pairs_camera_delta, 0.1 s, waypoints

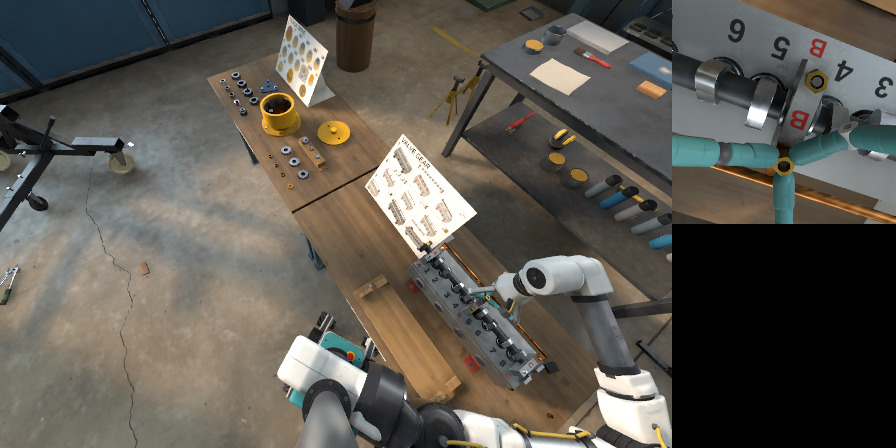R 475 244 817, 0 45 89, -38 -82 42, 9, tips 0 -10 167, 10 5 167, -10 6 167. Base. Camera 1013, -1 -45 -90

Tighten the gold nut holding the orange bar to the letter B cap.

position x=+0 y=-2 z=-3 rotation rx=-0.1 ry=-2.2 rz=-4.4 grip=-9 thumb thumb_x=+0 thumb_y=+1 thumb_z=-1 index index_x=-3 index_y=-1 index_z=-1 middle middle_x=+3 middle_y=-1 middle_z=-1 | base forward=+0 left=-1 turn_left=+0.1
